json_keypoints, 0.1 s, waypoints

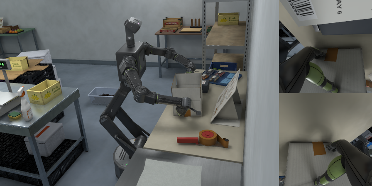R 463 -261 890, 15 97 -16, -53 -6 -85, 96, tips 15 -10 123, 21 106 124, 5 105 125, -12 107 121, -28 104 102. L 463 53 891, 16 -98 -14, 54 -3 84, 96, tips 18 13 123, 21 -102 125, 5 -107 124, -12 -107 121, -28 -104 103. Base. Camera 603 -2005 1845, -24 87 -42, 97 22 -9
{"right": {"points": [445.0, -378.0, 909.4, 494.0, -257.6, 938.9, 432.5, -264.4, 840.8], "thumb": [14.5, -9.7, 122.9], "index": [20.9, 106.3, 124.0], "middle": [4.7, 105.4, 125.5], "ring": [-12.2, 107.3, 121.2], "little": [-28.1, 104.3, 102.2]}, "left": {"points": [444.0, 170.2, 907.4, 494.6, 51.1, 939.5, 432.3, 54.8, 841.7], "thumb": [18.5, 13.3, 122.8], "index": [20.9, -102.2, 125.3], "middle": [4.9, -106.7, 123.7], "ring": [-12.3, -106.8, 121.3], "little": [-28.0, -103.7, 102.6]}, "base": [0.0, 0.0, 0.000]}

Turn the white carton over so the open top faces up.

{"right": {"points": [445.1, -367.7, 898.9, 493.4, -249.5, 928.2, 436.4, -251.2, 839.5], "thumb": [14.6, -12.2, 123.0], "index": [21.1, 105.7, 124.3], "middle": [3.3, 90.1, 127.8], "ring": [-12.2, 107.1, 121.3], "little": [-28.0, 104.3, 102.4]}, "left": {"points": [442.4, 161.6, 896.9, 491.1, 42.8, 925.8, 431.6, 45.7, 835.3], "thumb": [15.1, 7.1, 124.8], "index": [20.9, -103.8, 125.2], "middle": [3.6, -105.1, 125.2], "ring": [-12.2, -106.9, 121.2], "little": [-28.2, -104.1, 102.7]}, "base": [-0.3, 0.4, 0.001]}
